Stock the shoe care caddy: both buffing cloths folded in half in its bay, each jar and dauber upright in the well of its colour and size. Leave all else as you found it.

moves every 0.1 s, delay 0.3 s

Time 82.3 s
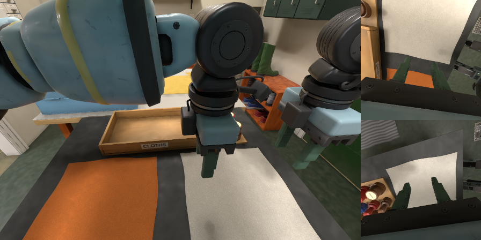C536 R553559303500600500508500400048e620521270 L507559299500600500508500400046e432512284

R501539499 L500538500500500501500
R501525499 L500524499
R500511500 L499511500
R500504500
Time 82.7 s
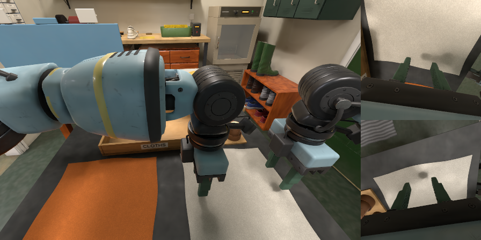C536 R554579303498600499508499400048e623530269 L507579300498600499508499400046e432522287

R500504500499500500497
hold
hold
hold
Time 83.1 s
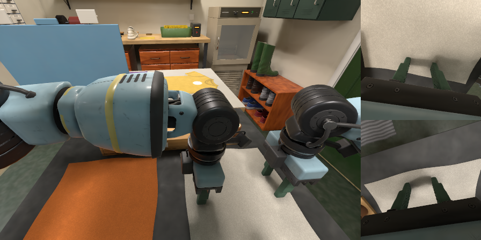C536 R554585304498600500508500400047e624533270 L507586300498600499508500400046e432525288

L500503501
L500505501
hold
L500505500
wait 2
R500505500499500500490 L500505500499500500490
R500506500499500499490 L500506500499500499490
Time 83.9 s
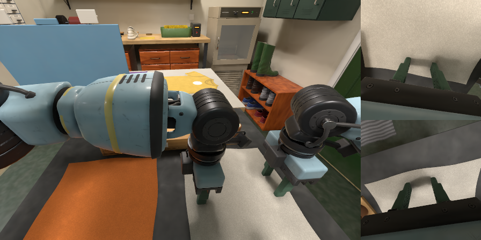C536 R554585304498600500508500400045e624533270 L507586300498600500508500400046e432525288

R500506500499500499490 L500505500499500499490
R500505499499500498490 L500505499499500499490
R500505499499500498490e498497502 L500504499499500498490e498503501
R501504499499500499490 L500504499499500498490e496501500
R501503499499500499490 L500503500499500498490
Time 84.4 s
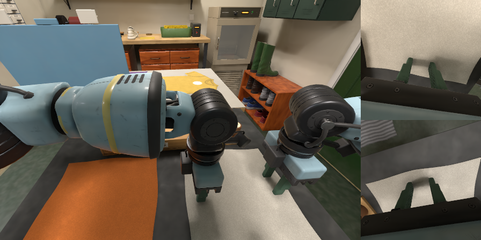C536 R554585304499600500508500400036e623533270 L507586301499600501508501400034e432526288

R501502500499500498491 L500502500499500499490
R501501500499500498491 L500501499499500499492
R500501499499500499495 L500501499499500499495
R500501499500500500495
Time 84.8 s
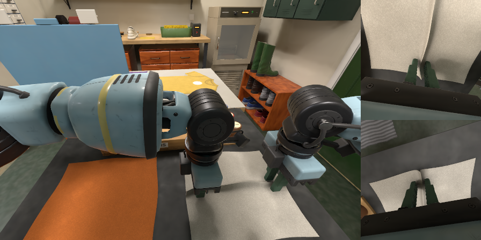C536 R554585304501600500508500400019e622532271 L507586301502600500508500400016e430526288

hold
hold
R500481500501500500500 L500481500502500501500
R500461500503500501500 L500461500504500502500
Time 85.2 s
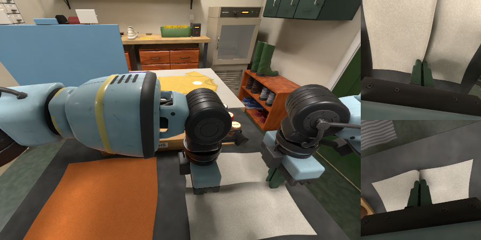C536 R554585304502600500508500400002e622532271 L507586300503600500508500400002e430526288

R499450501506500502500 L499451501505501502500
R497451504506500502500e499480496 L496452503506500502500e502470491
R492452510507500502500e493477501 L492452510508500502500e497468488
R487452515509500501500 L487451515509500502500e493471488
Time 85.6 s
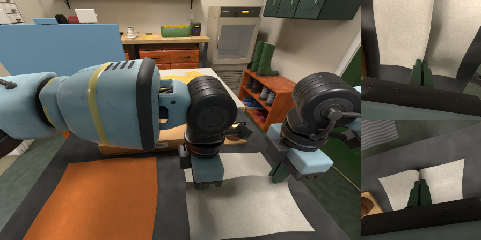C536 R554577303501600502508502400002e622529270 L507578300502600503508503400002e430521287

R484452519510500501500 L484452518509500501500e491474488
R482454521510500501500 L482454520510500501500
R479460525510500501500 L479460525511500501500
R474467531511499501500 L475467531511500501500
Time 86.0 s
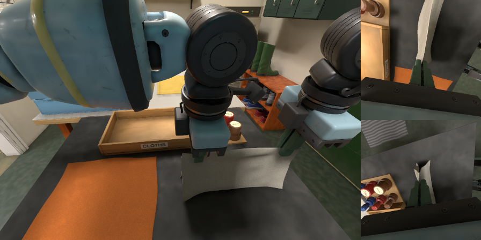C536 R551556307499599514508514401002e620519270 L504556304499599514508514401002e429508282

R469480537510499501500 L470480536510499501500
R466491540510500501500 L467490540510499501500e479500496
R465498541510500501500 L466497541510500501500e478503497
R465499542510499501500 L466498541510500501500e479505497
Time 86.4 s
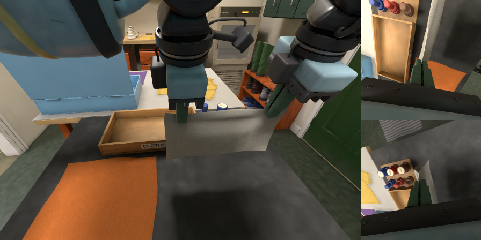C536 R542539318497596528508528404002e610511275 L495539315498596529508529404002e423501278

R465500542510499501500e467497516 L466499541509499501500e481507498
R466501541510499501500e466497514 L466500541509499501500e483508499
R467502540509500501500 L467501539508499501500e484509499
R469505538507500501500 L469505536507500500500e486509500
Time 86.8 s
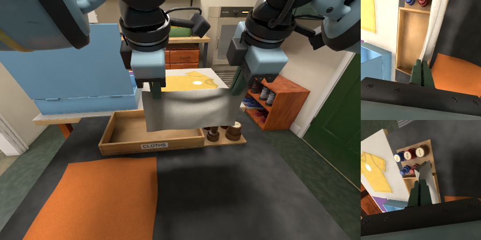C536 R527535336496591541508541409002e596508284 L480536332497591542508542410002e414502277

R471508534 L473507534504500500500
R474511531 L475509530
R476513529 L476511529
R477514529 L476512528
